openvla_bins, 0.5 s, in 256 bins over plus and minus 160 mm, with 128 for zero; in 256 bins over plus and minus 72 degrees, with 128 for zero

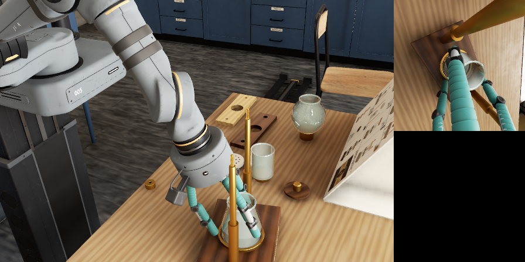R 79 173 805, 41 77 49, 91 -40 -15, 88. Camera 638, -6 -85 -52

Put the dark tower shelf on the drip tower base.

111 86 108 126 131 132 175
